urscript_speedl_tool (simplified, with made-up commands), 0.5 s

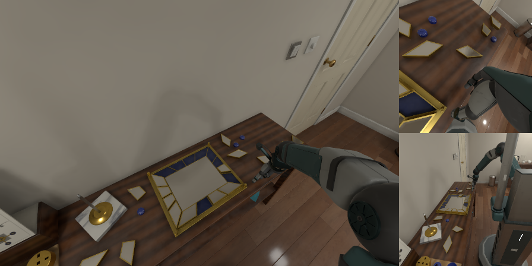R 265 658 357, -49 85 -18, 71 51 49, 39, tips 15 10 125, 15 84 126, 7 44 74. Base. Head 57 46. Camera 1514, 0 72 70, 100 0 0

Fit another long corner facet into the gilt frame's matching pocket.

speedl(in_tool([0.026, 0.041, -0.017, -0.22, -0.26, -0.62]), a=5)
rq_move(151)
set_thumb([0.000, 0.000, 0.000])
set_index([0.000, 0.000, 0.000])
set_middle([0.000, 0.000, 0.000])
set_base([0.000, 0.000, 0.000])
set_head([0.00, 0.00])
